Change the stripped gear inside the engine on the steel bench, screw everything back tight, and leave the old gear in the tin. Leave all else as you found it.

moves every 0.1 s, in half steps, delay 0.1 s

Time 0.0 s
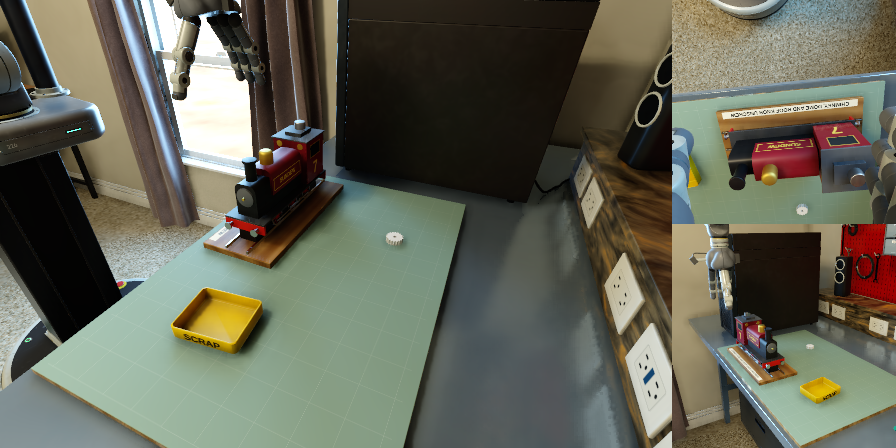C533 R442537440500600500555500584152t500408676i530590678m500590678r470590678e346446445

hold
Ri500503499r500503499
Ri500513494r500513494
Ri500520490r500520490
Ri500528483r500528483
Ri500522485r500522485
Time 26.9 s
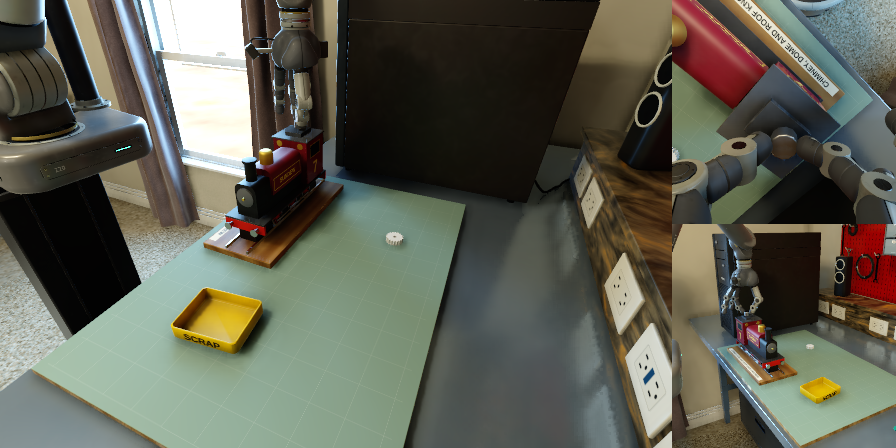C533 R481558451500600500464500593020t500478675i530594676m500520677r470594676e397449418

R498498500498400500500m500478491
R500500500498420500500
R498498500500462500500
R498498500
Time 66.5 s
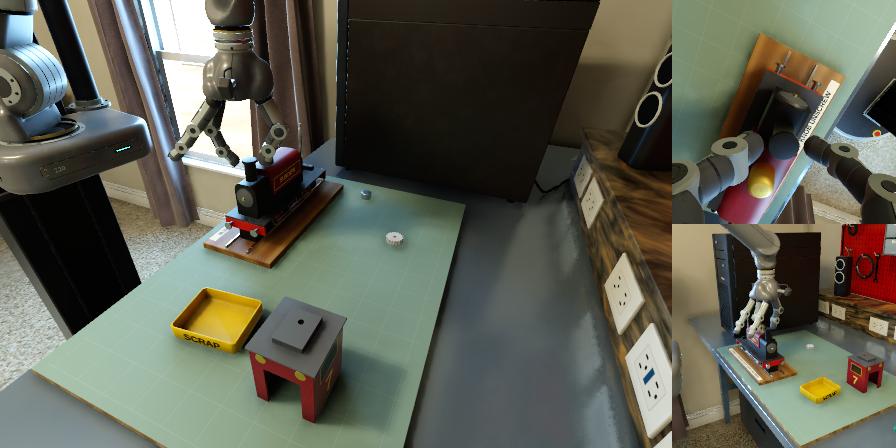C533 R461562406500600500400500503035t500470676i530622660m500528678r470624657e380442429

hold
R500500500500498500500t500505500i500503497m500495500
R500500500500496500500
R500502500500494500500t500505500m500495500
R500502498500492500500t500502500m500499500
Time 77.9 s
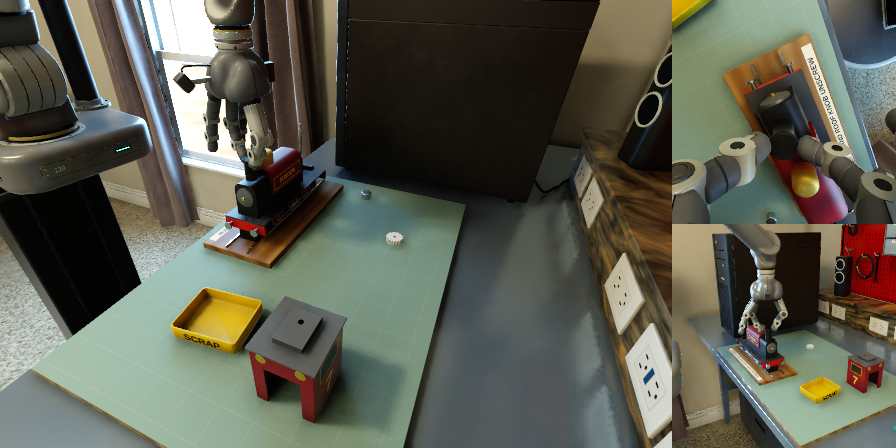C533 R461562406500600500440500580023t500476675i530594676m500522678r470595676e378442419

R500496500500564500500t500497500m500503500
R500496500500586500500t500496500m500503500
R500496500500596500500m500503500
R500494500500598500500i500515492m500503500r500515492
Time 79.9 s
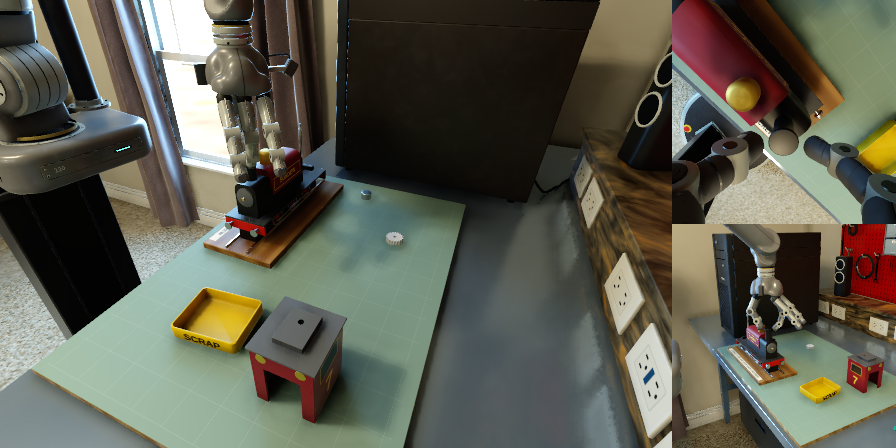C533 R461560406500600500518500402035t500470676i530625657m500528678r470624657e378441424

R500500500500598500500e502500512
R500500500500598500500
R500500500500596500500
R500502500500598500500
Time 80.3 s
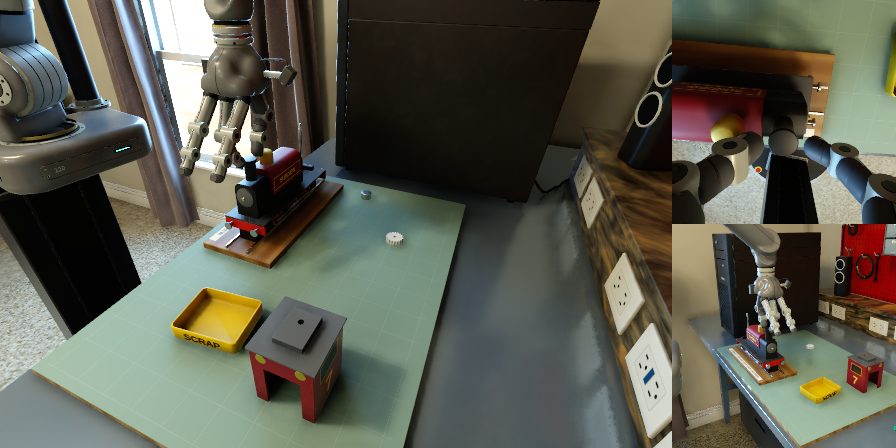C533 R461561406500600500454500411035t500470676i530625657m500528678r470624657e378441426

R498504500500598500500
R500506502498596500500
R500506502498598500500
R500504500500580500500
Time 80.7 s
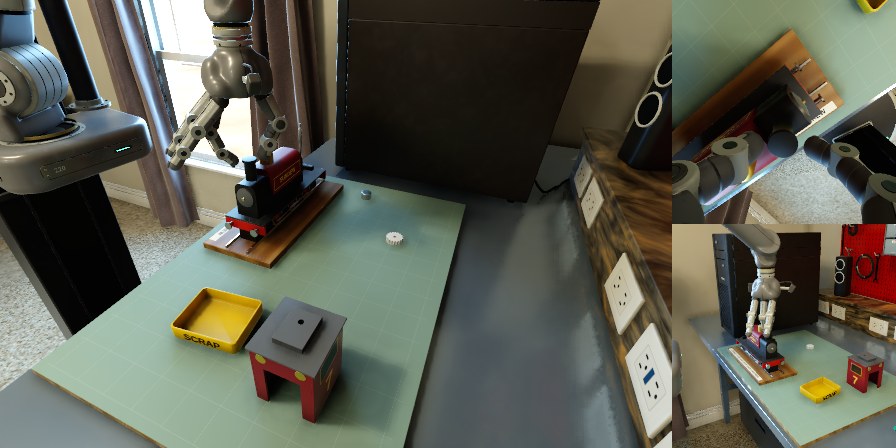C533 R461561406500600500406500467035t500470676i530625657m500528678r470624657e379442427

R500500500500538500500
hold
hold
R498500500500496500500t500503500m500497500
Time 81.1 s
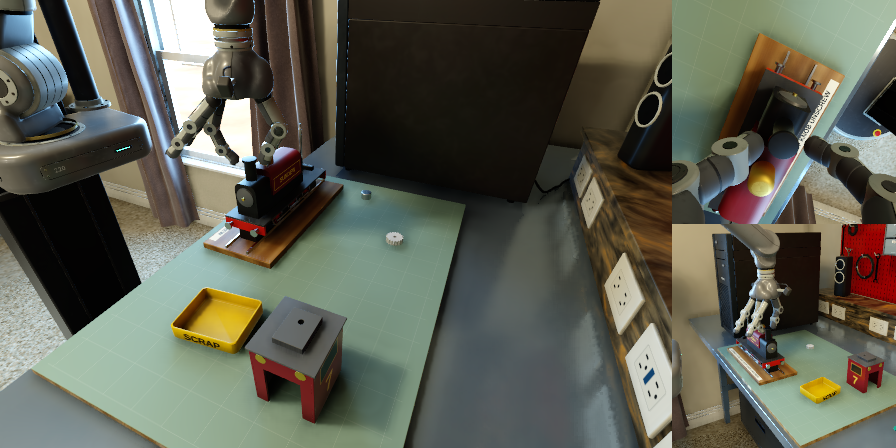C533 R461562406500600500400500503035t500470676i530625657m500528678r470624657e379442428

R498502498t500505500m500495500
R500502498500494500500
R500502500500492500500t500504500m500495500
R500500500500482500500t500502499m500497499
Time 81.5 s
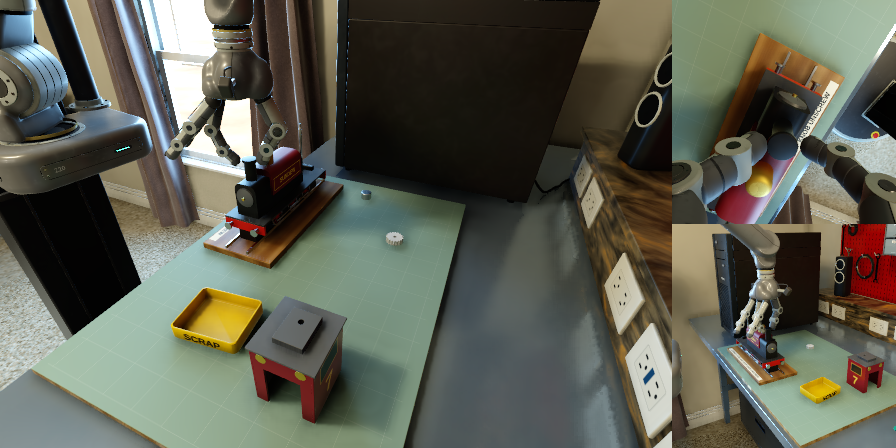C533 R461562406500600500400500500027t500473676i530625657m500524678r470624657e379442428

R500500500500466500500t500509497i500495504m500486495r500496504
R500500500500438500500t500518493i500493506m500474488r500493506
R500500500500412500500t500521491i500493506m500469485r500493506
R500498500502404500500t500520492i500492506m500470486r500492506
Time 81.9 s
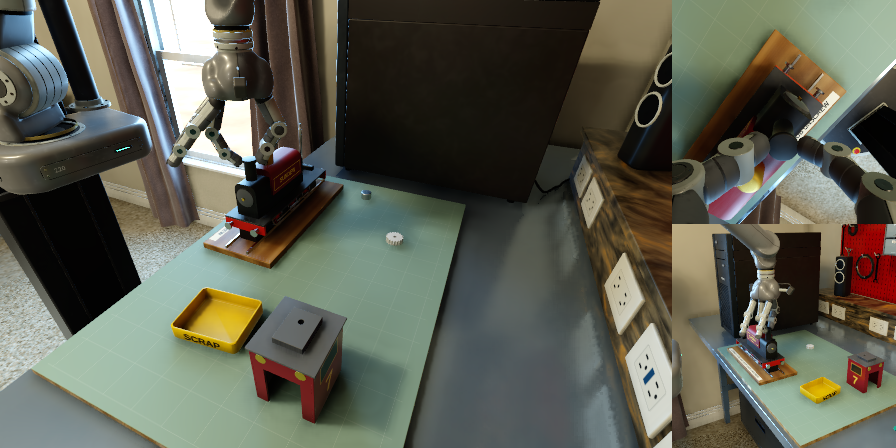C533 R461562406500600500404500472021t500476675i530621660m500521677r470621660e379442427

R500498500502402500500t500520492i500492506r500492506
R500498500500402500500i500492506r500492506
R500498500500402500500i500492505r500492505
R500498500500402500500i500492505r500492505
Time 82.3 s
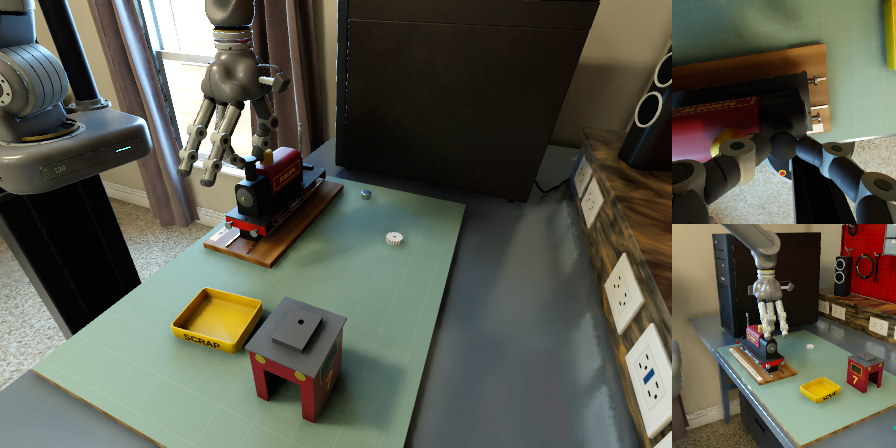C533 R461562406500600500450500414020t500477675i530612667m500520677r470612667e379442426

R500498500500402500500i500492505r500494504
R500498500500402500500i500492505m500471487r500493504
R500498500500402500500
R500498500502404500500i500497501r500498501
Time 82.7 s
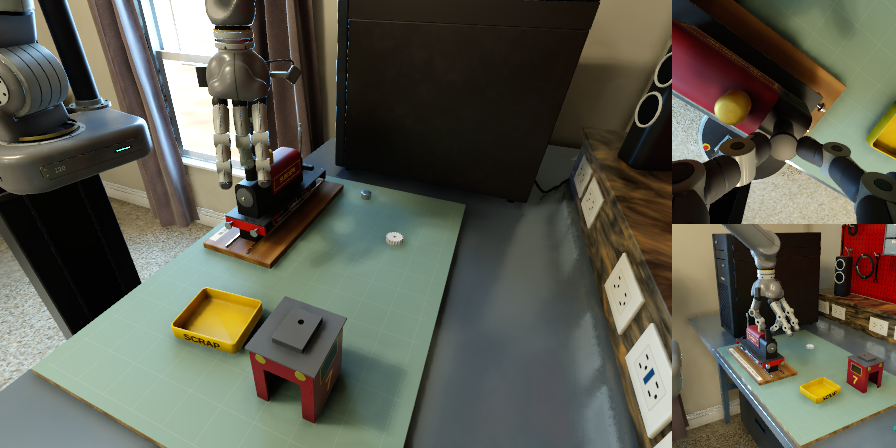C533 R461562406500600500523500403020t500477675i530603673m500520677r470604672e379442424

R500498500502402500500i500499500r500498501
R500498500500402500500
R500498500500402500500t500519493i500497501
R500498500500402500500
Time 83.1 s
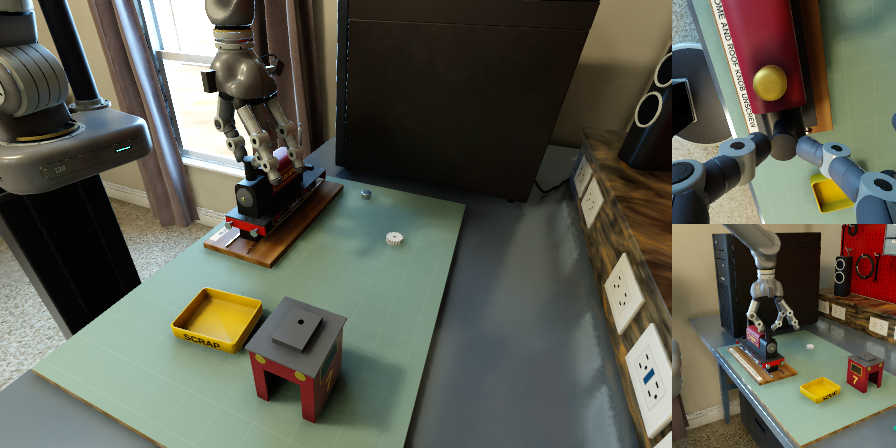C533 R461562406500600500584500446020t500477675i530599674m500520677r470600674e379442423

R500498500500402500500
R500498500500402500500i500498501m500472488r500498500
R500498500500402500500m500473488
R500498500500402500500t500518493r500498501
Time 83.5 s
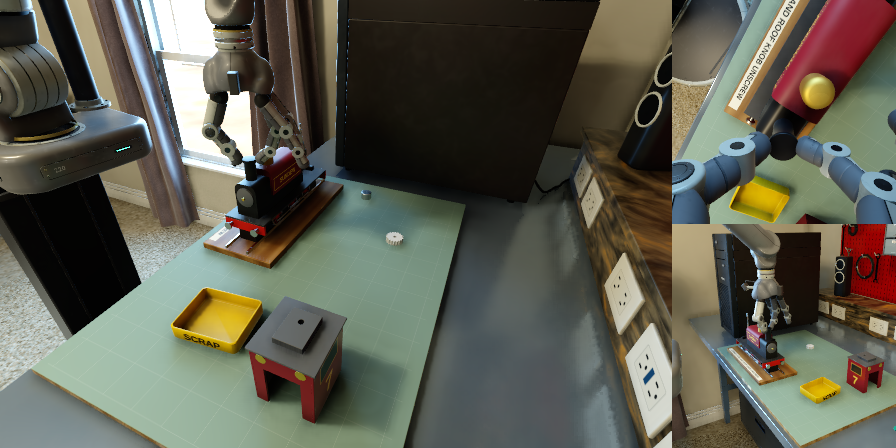C533 R461562406500600500598500519020t500476675i530596676m500520677r470599675e378442422

R500498500500402500500m500474489r500497501
R500500500500402500500t500517493m500475489
R500498500500402500500
R498498500500402500500t500517494m500475490
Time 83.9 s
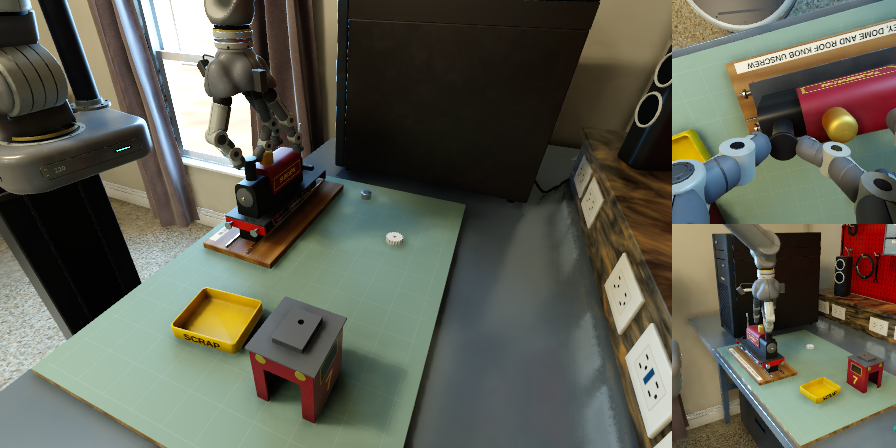C533 R461562406500600500550500586021t500477675i530595676m500520677r470595676e378442421

R498500500500404500500
R500498500498404500500t500516494
R500498500498402500500m500476490
R500500500500402500500
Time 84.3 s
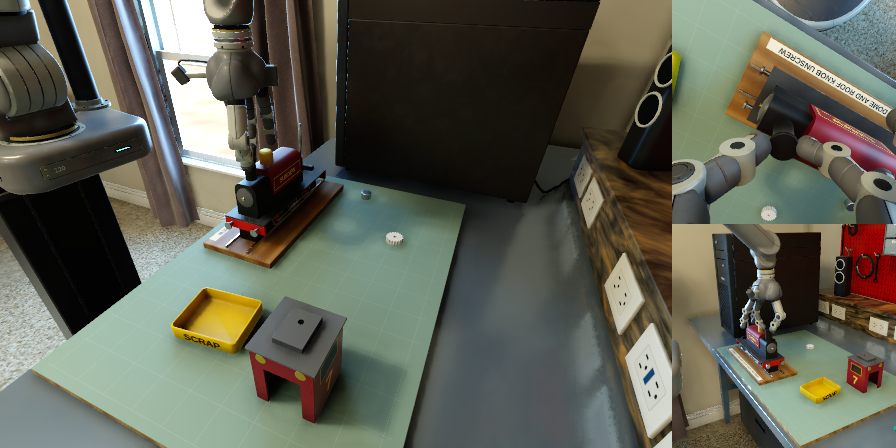C533 R461562406500600500487500599021t500477675i530595676m500520677r470594676e377442420

R500500500500420500500t500515495m500478491
R500498500500460500500
hold
R500500500t500514495m500479492
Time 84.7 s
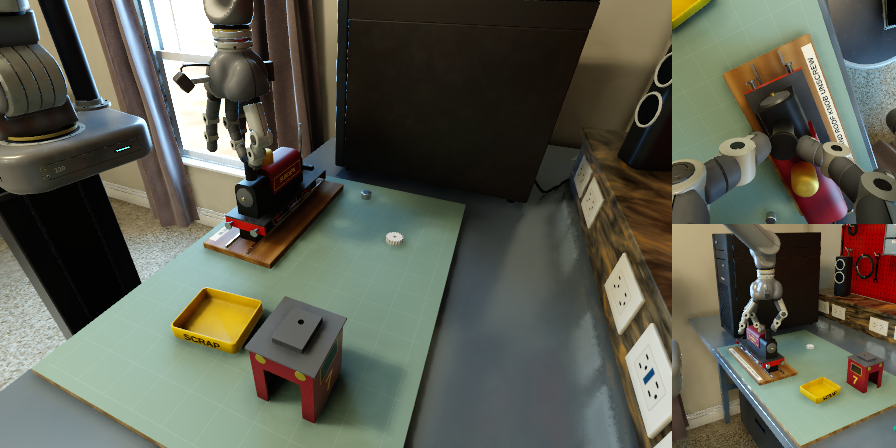C533 R461562406500600500436500577021t500476675i530595676m500520677r470594676e377442419

hold
Rt500508497m500488496
R500500500500504500500t500501500m500499500
R500498500500512500500t500499500m500501500
R500498500500526500500t500497500m500502500
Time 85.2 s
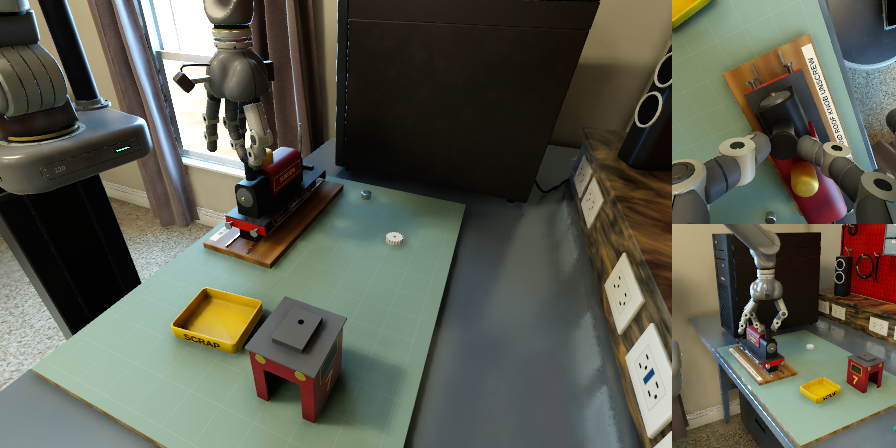C533 R461562406500600500437500578022t500476675i530595676m500521678r470594676e377442419

R500498500500548500500t500496500m500503500
R500496500500576500500m500503500
R500496500500594500500i500502499m500503500r500502499
R500496500500598500500t500498500i500515492m500503500r500515492
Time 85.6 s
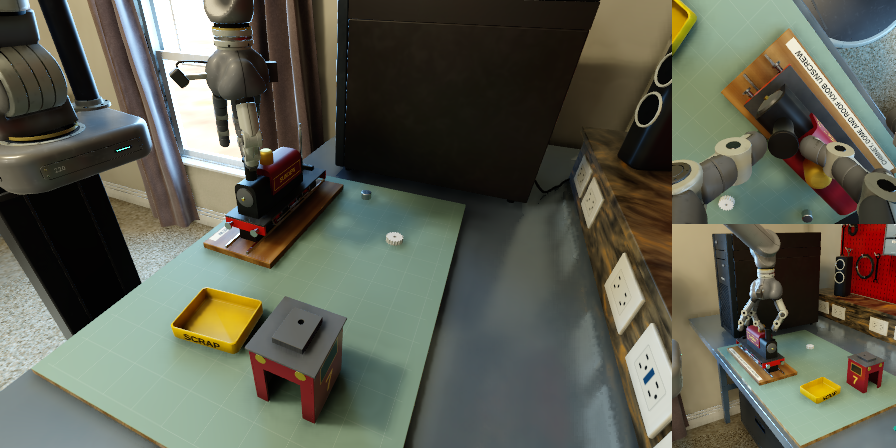C533 R461561406500600500470500596029t500472676i530595676m500524678r470594676e377442420

R500494500500598500500i500519489r500520489
R500496500500598500500i500522486r500517490
R500498500500598500500t500499500i500516489m500501500r500514490
R500500500500598500500i500511491r500512491
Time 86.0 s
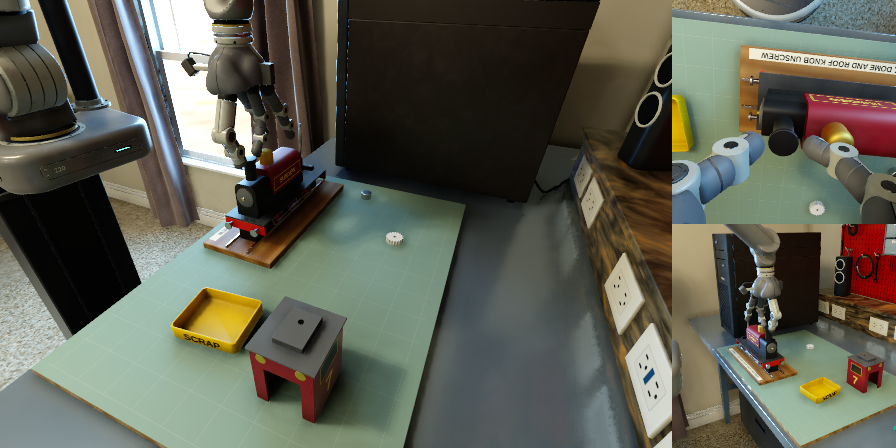C533 R461560406500600500553500585034t500471676i530616664m500527678r470613666e377441421

R500500498500598500500
R500500500500596500500i500503497r500505496
R500500500500596500500i500503497
R500500500500598500500i500503497r500501499
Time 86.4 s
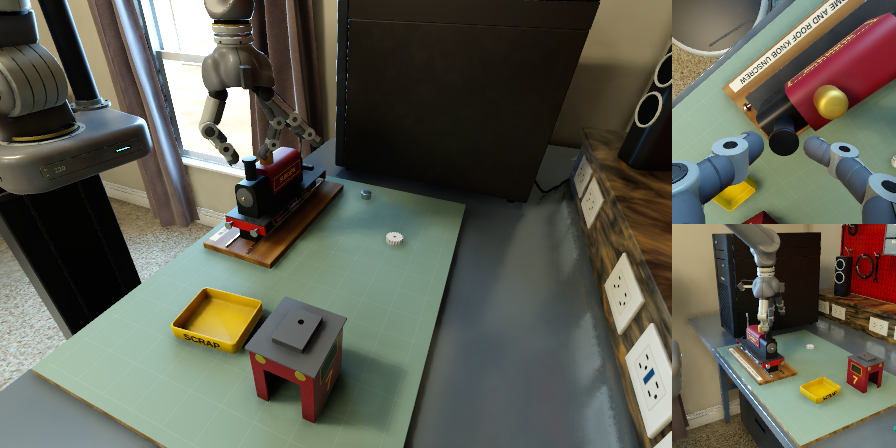C533 R461560406500600500594500534034t500470676i530620661m500528678r470624658e377441422

R500500498500598500500i500503497
R500500498500598500500i500503497
R500500500500598500500i500506494
R500500500500596498500
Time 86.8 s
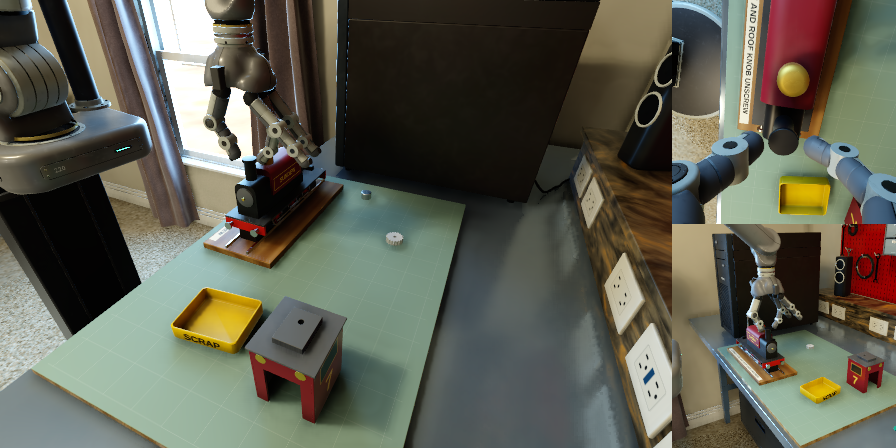C533 R461560405500600500592500460034t500470676i530618663m500528678r470625657e378441423

R498500500500596498500
R498498500500598500500
R500498500500598500500
R500500500500598500500
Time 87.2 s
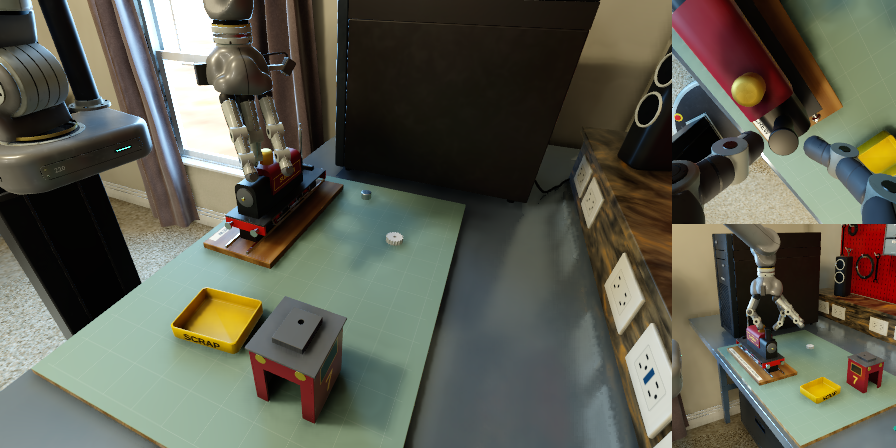C533 R461560406500600500539500408034t500470676i530619662m500528678r470625657e378441424

R498500500500598500500
R500500500500596500500
R500500500500598500500
R500502502500596500500
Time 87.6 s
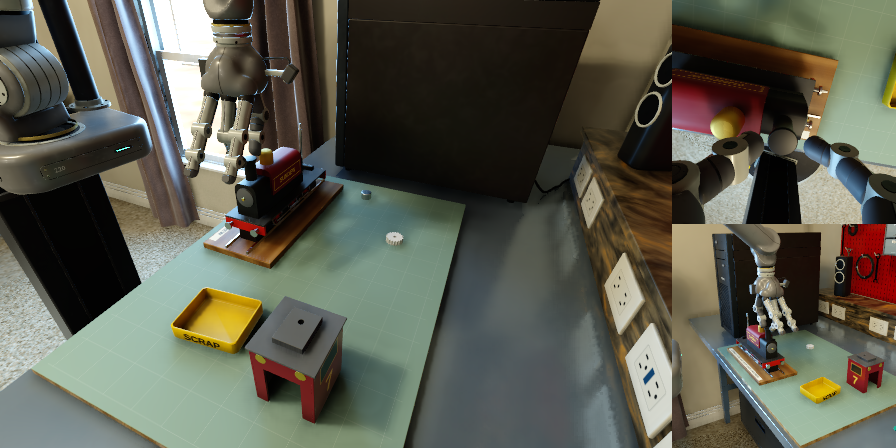C533 R461560405500600500465500406034t500470676i530619662m500528678r470625657e378441424

R498504500500594500500e504500512
R500504500500594500500
R500504502500596500500
R500504500498596500500
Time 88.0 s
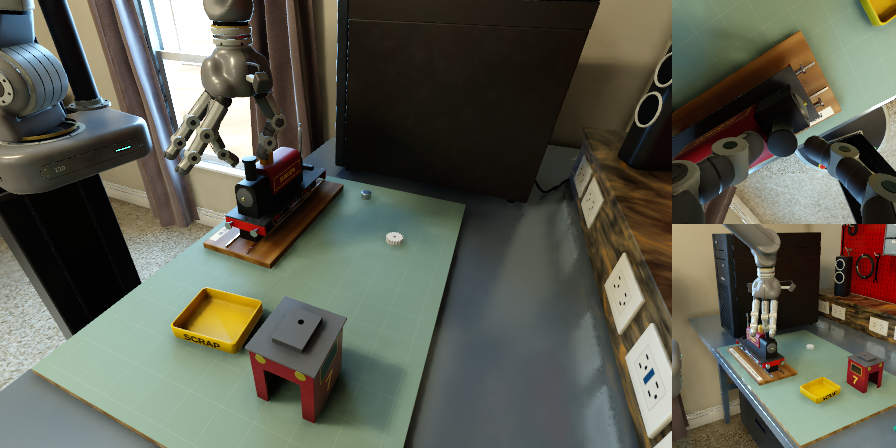C533 R461561406500600500411500455034t500470676i530619662m500528678r470625657e379441426

R500504500498568500500
R500502500500526500500
hold
hold
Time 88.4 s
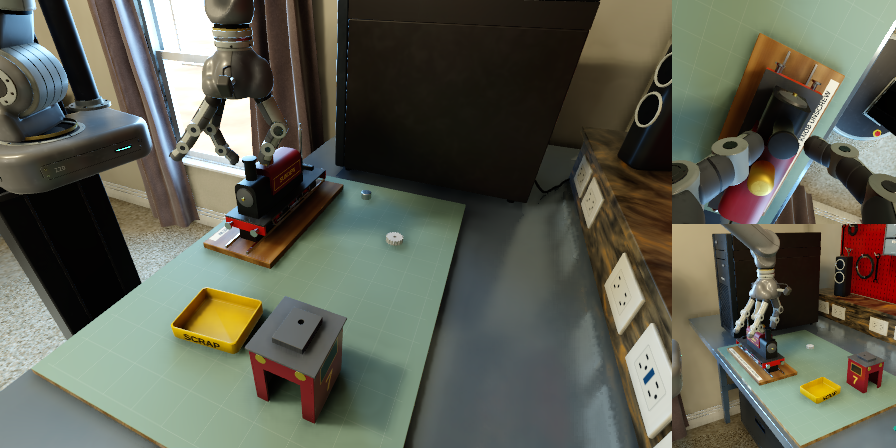C533 R461562406500600500400500503034t500470676i530619662m500528678r470625657e379442427

R498500500500498500500t500501500m500499500
R500500500500496500500t500505500m500495500
R500500500500494500500
R500502500500492500500t500505500m500495500
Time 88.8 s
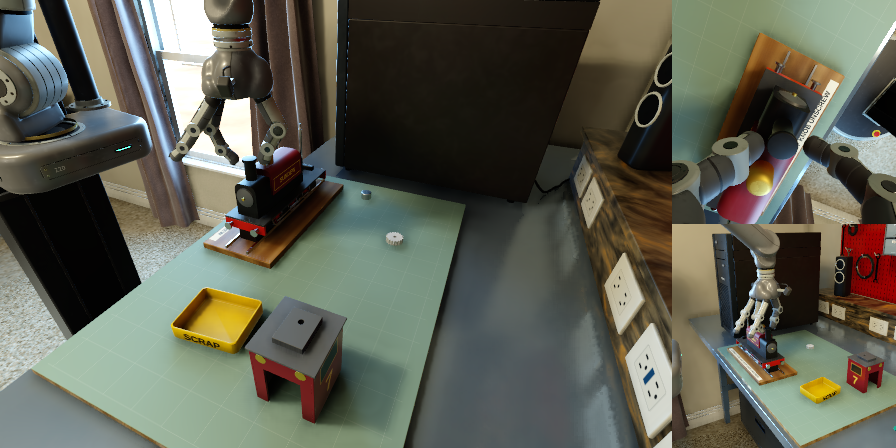C533 R461562406500600500400500502032t500471676i530619662m500527678r470625657e379442427

R500502500500482500500t500501500m500499500
R500500500500466500500t500506498i500504496m500491497r500497502
R498500498500438500500t500514495i500501499m500479492r500494505
R498500498500414500500t500520492i500497502m500470486r500493506
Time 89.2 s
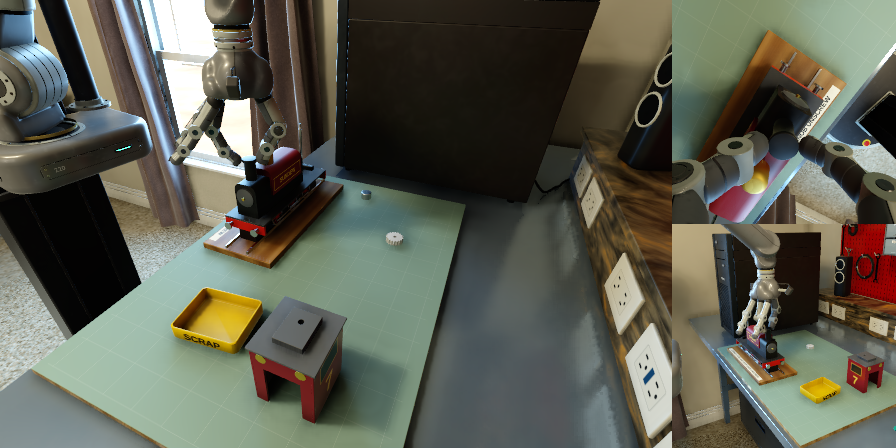C533 R461562406500600500401500486025t500475676i530619662m500523678r470624658e379442427

R500498498500404500500i500495504m500472487r500492506
R500498498500402500500i500495504m500473488r500492506
R500498500500402500500i500497502m500474489r500492506
R500498500500402500500i500498501m500475489r500492505
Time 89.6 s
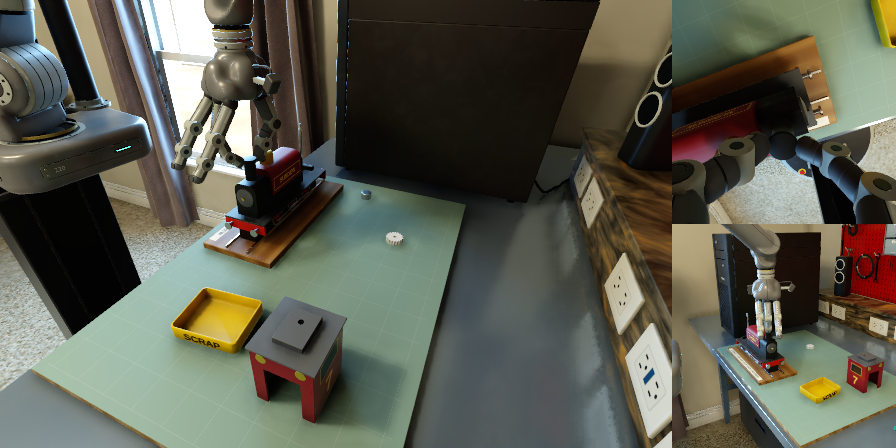C533 R461562406500600500434500425021t500476675i530611668m500520677r470615665e379442426

R500498500500402500500t500518493i500498501r500492505
R500498500500402500500i500497502m500475490r500492505
R500498500500402500500t500517494i500495503m500476490r500492505
R500498500500402500500r500492504
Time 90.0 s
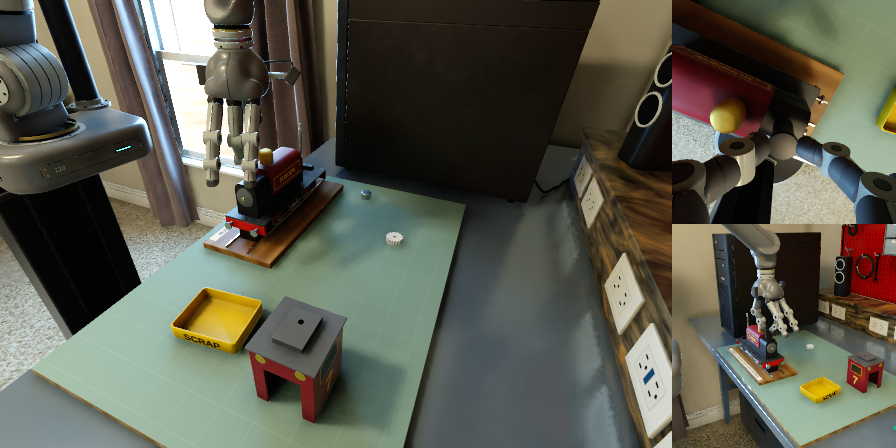C533 R461562406500600500504500400021t500476675i530608670m500520677r470606671e379441425

R500498500502402500500
R500498500502402500500t500516494i500497501m500477490r500496502
R500498500500402500500i500497501m500477491r500496501
R500498502500402500500t500515494i500497502m500478491r500497501
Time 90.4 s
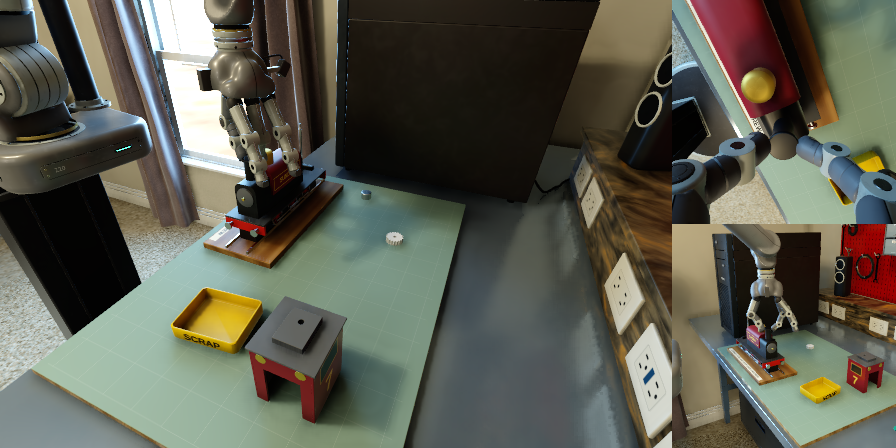C533 R461562406500600500572500431021t500476675i530603673m500520677r470598675e378441423

R500498502500402500500t500515495i500495502
R500498500500402500500
R500498500500402500500t500514495i500498501m500479492
R500500502500402502500i500497501
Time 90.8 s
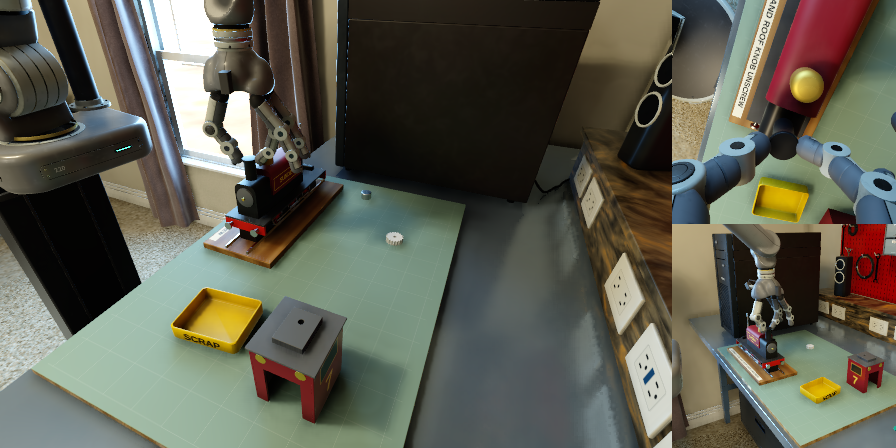C533 R461562406500600500600500499021t500476675i530597675m500521677r470595676e378441422

R498500500500404500500m500480492
R498498500500402500500t500513495
R498498502500402500500m500481493
R498500500500402500500
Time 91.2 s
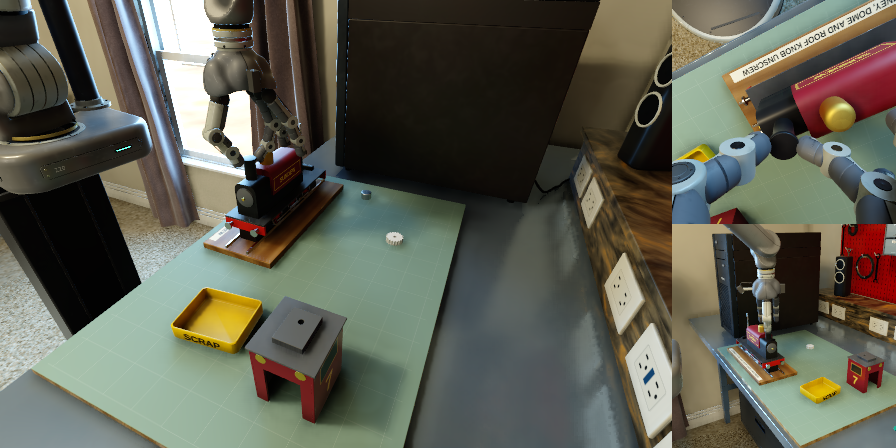C533 R461562406500600500573500569021t500476675i530594676m500521677r470595676e378441421

R498498500500402500500
R498498500498402500500
R498500500498402500500t500512496
R498498500500402500500m500482493
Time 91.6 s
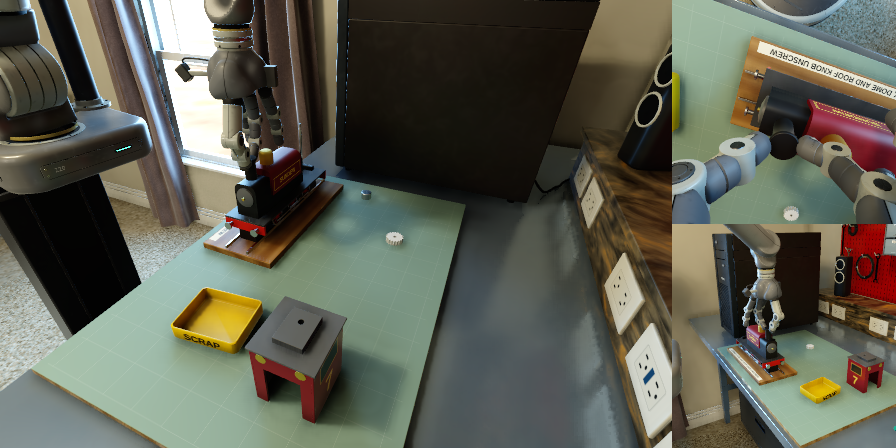C533 R461562406500600500496500600021t500476675i530594676m500521677r470595676e377441420

R498498500500404502500
R498500500500422500500
R498500500500460500500
hold
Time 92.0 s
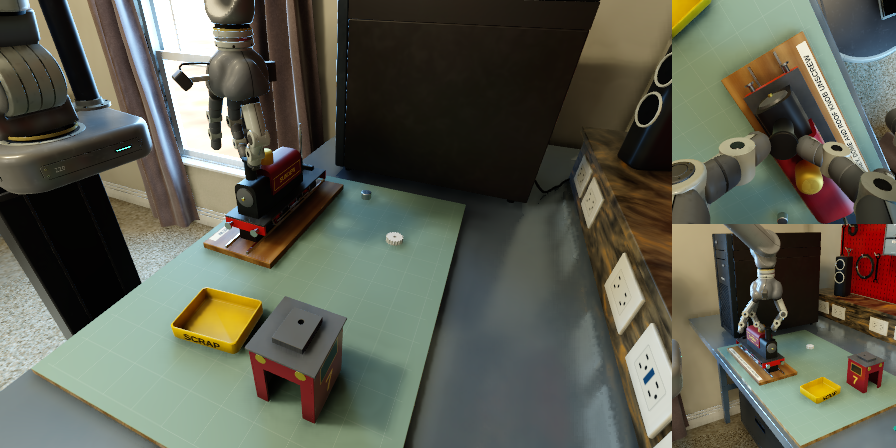C533 R461562406500600500440500580021t500476675i530594676m500521677r470595676e377442419

hold
R498498500500504500500t500510497m500486495
R498498500500508500500t500504499m500495498
R498498500500522500500t500499500m500501500
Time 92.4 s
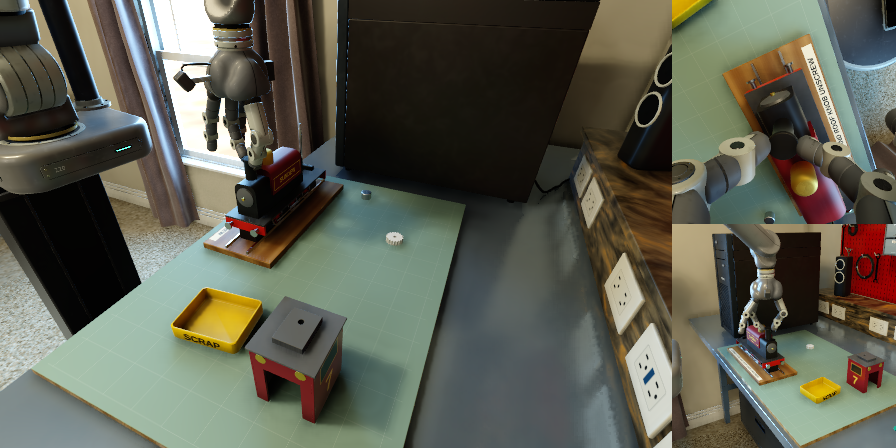C533 R461562406500600500437500577021t500476676i530594676m500521677r470595676e377442419

R498498500500540500500t500498500m500502500
R500496500500566500500t500497500m500503500
R500496500500588500500t500496500m500504500
R500496500500596500500
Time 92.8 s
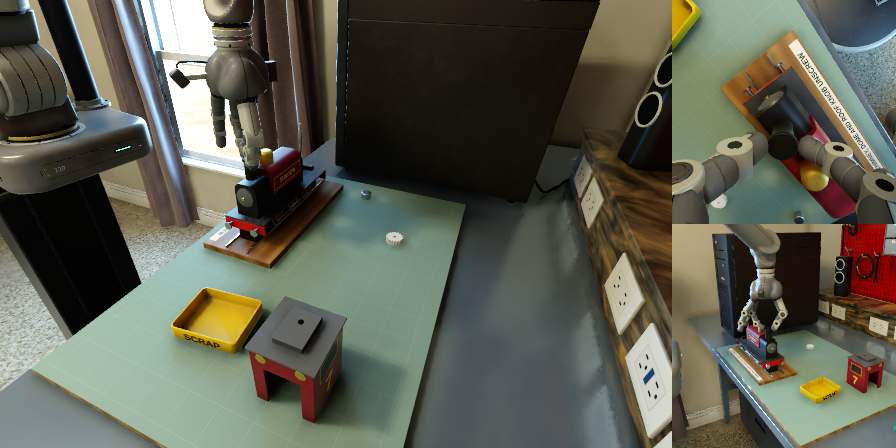C533 R461561406500600500464500593026t500473676i530594676m500523678r470595676e377441419

R500494500500598500500i500514493m500503500r500513493
R502494500500598500500i500517491m500502500r500520489
R502498500500598500500t500499500i500517490m500502500
R500500498500598500500i500516489r500515490
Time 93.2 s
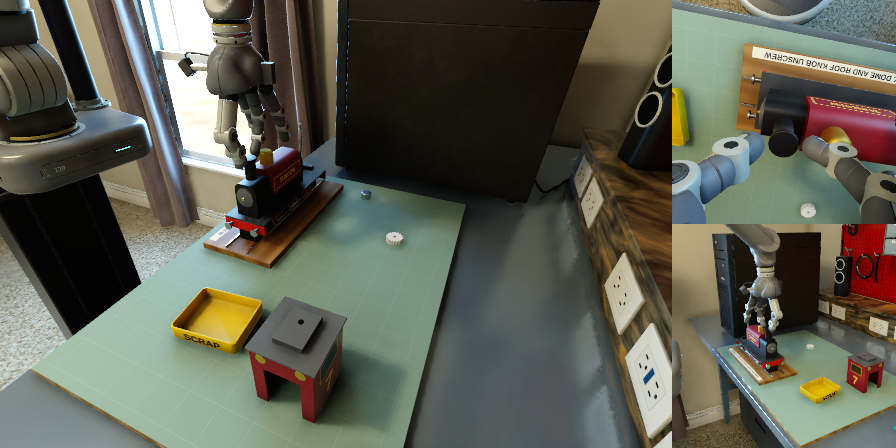C533 R461560406500600500537500593033t500470676i530605671m500527678r470605671e377441421

R500500500500598500500i500514489r500512491
R500498498500598500500r500509492
R500500500500596500500i500506495r500506495
R500500498500598500500
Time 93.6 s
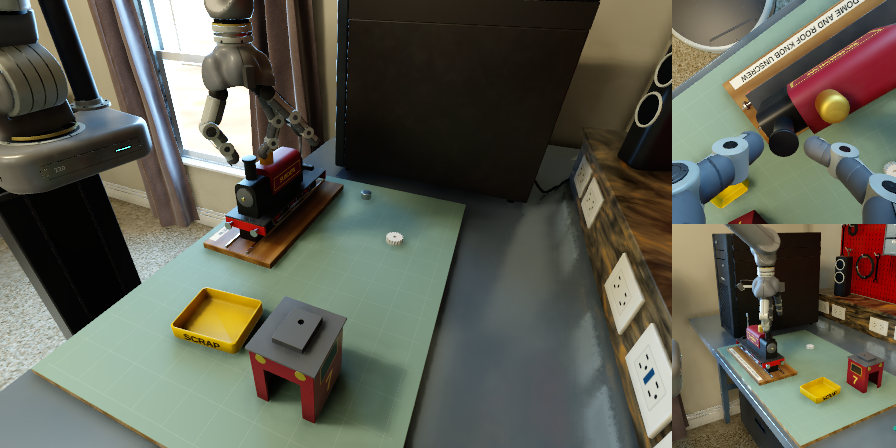C533 R461560406500600500591500541035t500470676i530622659m500528678r470622660e377441421

R500500500500598500500
R500500500500596500500
R500500500500598500500
R500500500500598500500
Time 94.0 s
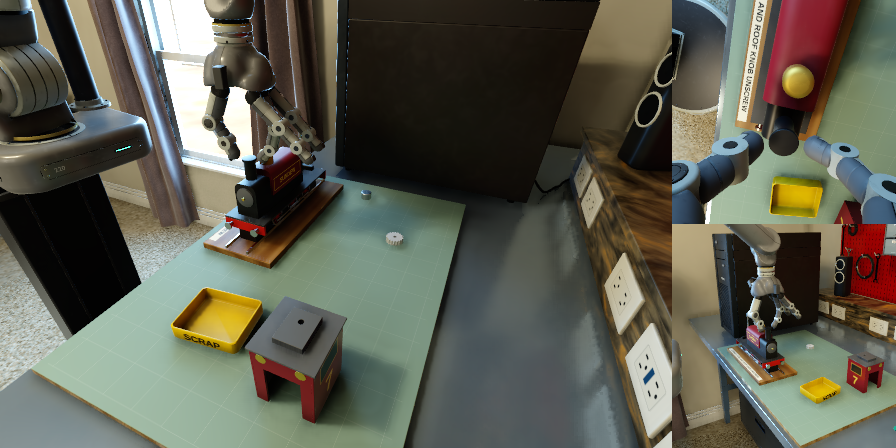C533 R461560406500600500591500458035t500470676i530625657m500528678r470625657e378441423

R500500500500596500500
R498500500500598500500
R498500500500598500500
R500498500500596500500
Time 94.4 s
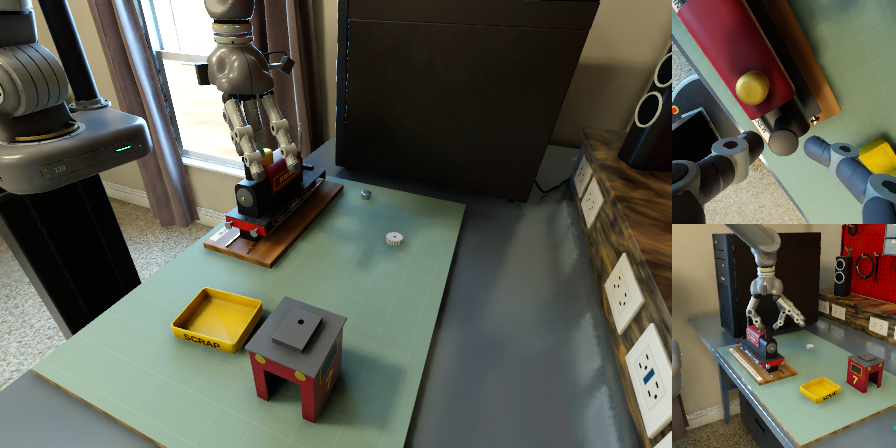C533 R461560406500600500545500411035t500470676i530625657m500528678r470625657e378441423

R500498500500598500500
R500500500498598500500
R498500500498596500500
R500500500500598500500
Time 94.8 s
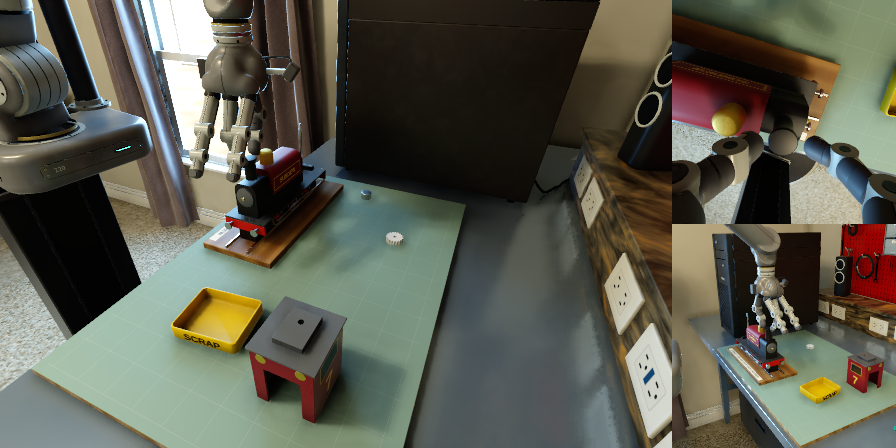C533 R461560406500600500472500404035t500470676i530625657m500528678r470625657e378441424

R500502500500596500500
R500506500500594500500
R500506502500594500500
R500504500500596500500
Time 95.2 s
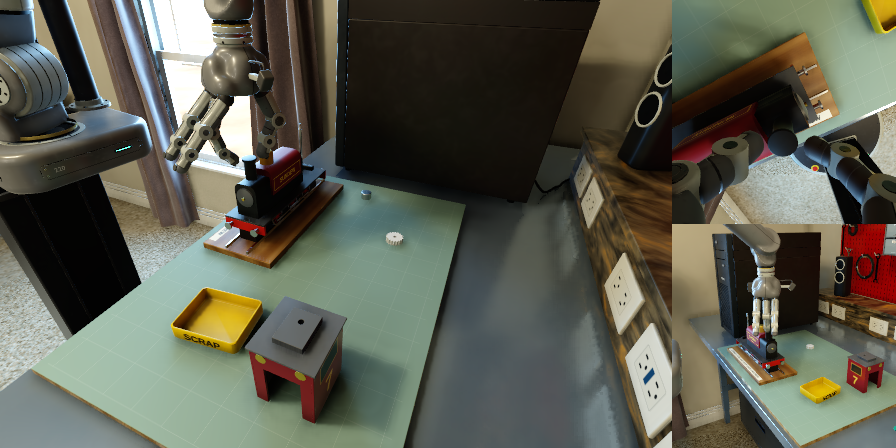C533 R461561406500600500414500449035t500470676i530625657m500528678r470625657e378441425

R498504500500582500500
R498502500500542500500
hold
R500500500500500500500
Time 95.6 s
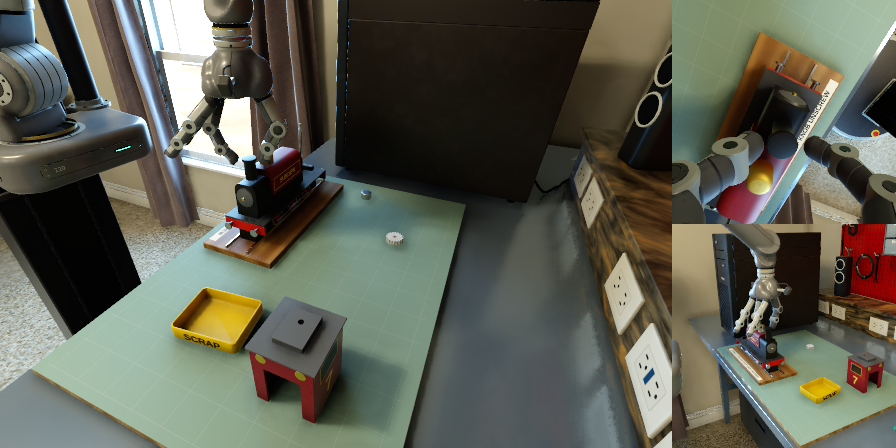C533 R461561406500600500400500503035t500470676i530625657m500528678r470625657e379441426

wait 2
R500500500500498500500t500505500m500496500
R500502498500496500500
R500502498500494500500t500505500m500496500
R500500500500492500500t500505500m500496500
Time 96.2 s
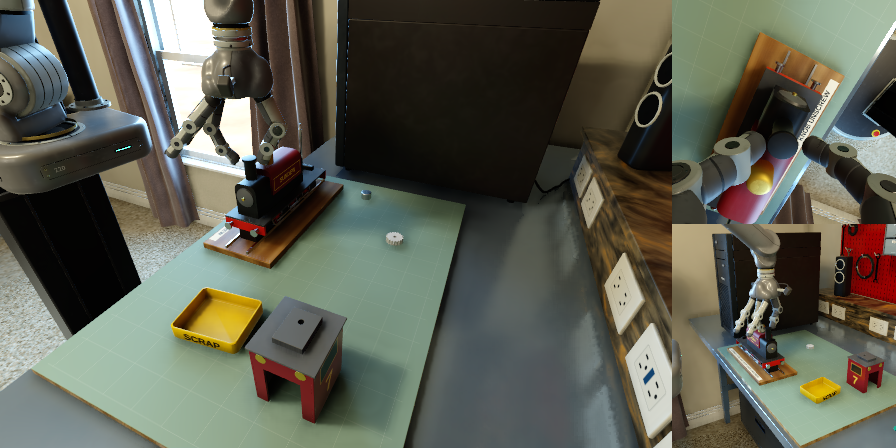C533 R461562406500600500400500501030t500473676i530625657m500525678r470625657e379441426

R500500500500482500500t500503499m500497499
R500500500500466500500t500510496i500496504m500487495r500496504
R500500500500438500500t500516493i500493506m500477490r500493506
R498500500500414500500t500519493i500493506m500474489r500493506
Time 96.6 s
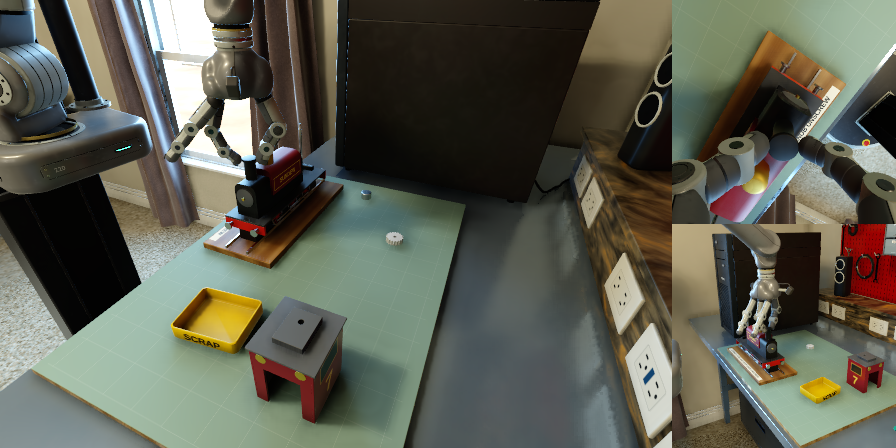C533 R461562406500600500401500486023t500475676i530624657m500522677r470624658e379442426

R498498500500404500500t500519492i500492506m500472488r500492506
R498498500500402500500t500520492i500492506m500472488r500492506
R498498500500402500500i500492506r500492506
R498498500500402500500t500519492i500492505m500473488r500492505
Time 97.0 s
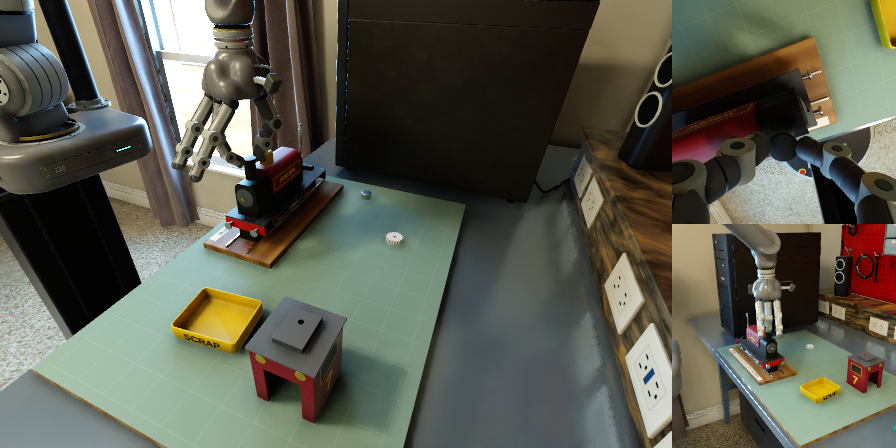C533 R461562406500600500442500419021t500476675i530613666m500520676r470613666e379442424

R498498500500402500500i500492505m500474488r500492505
R498498500500402500500i500493504m500474489r500493504
R498498500500402500500t500518493i500492504m500475489r500493504
R498498500500402500500
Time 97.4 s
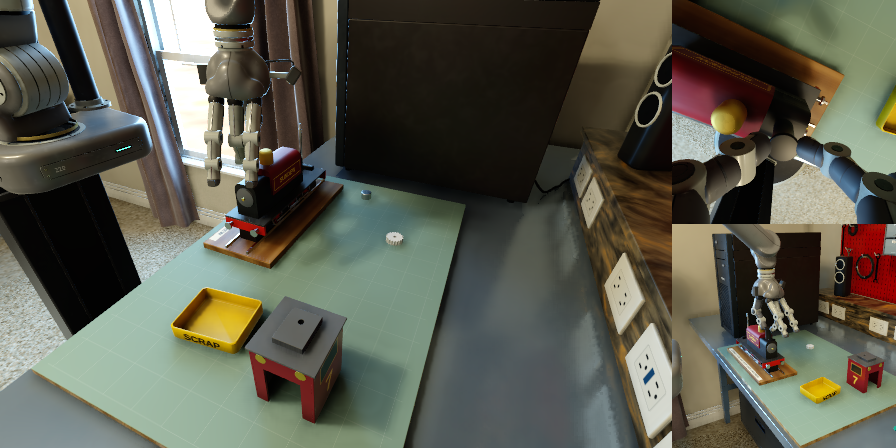C533 R462562406500600500504500400021t500477675i530605671m500520676r470605671e379442424

R498500498500402500500i500494503r500495503
R498500498500402500500i500494503r500496502
R498498498500402500500
R498498498500402502500
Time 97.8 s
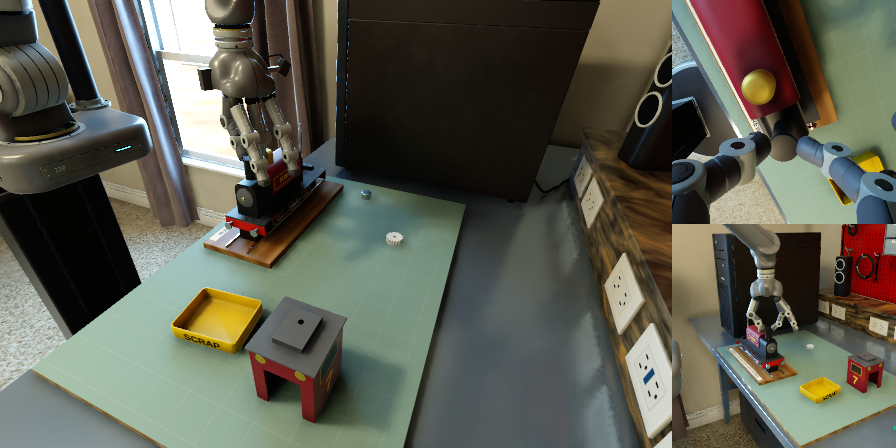C533 R462562406500600500578500438021t500477675i530597676m500521677r470599675e378441422

R500500498500402502500
R500500498500402500500r500498500
R500498498500402500500
R500500498500402500500
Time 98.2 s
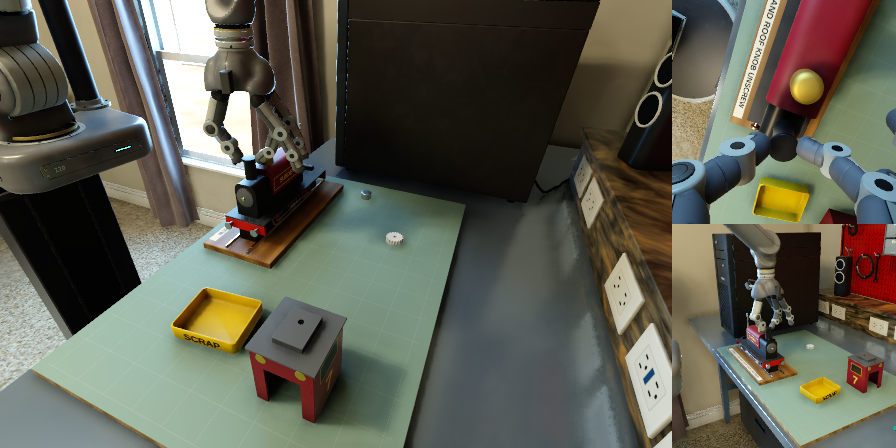C533 R461562406500600500600500499021t500477675i530595676m500521677r470597676e378442421

R500500498500402500500r500499501
R500500498500402500500
R500500498500402500500
R500500498500402500500
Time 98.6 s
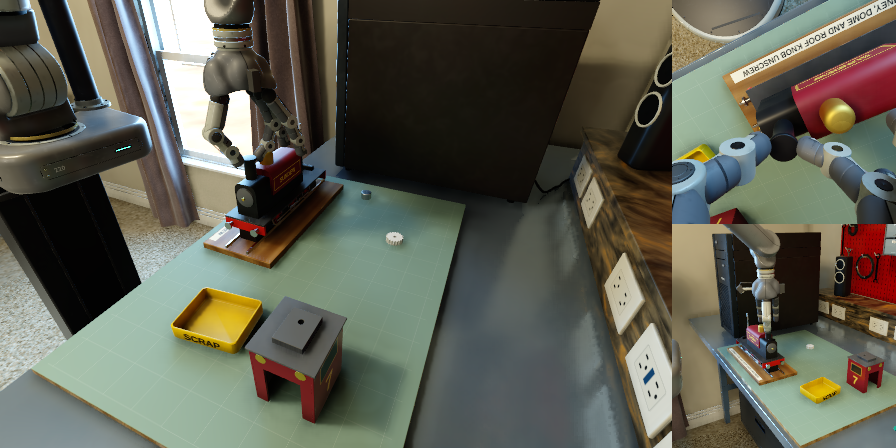C533 R461562406500600500573500569021t500477675i530595676m500521676r470595676e378442420

R500500500500402500500
R500500500500402500500
R500500500500402500500e502500502
R500500500500402500500
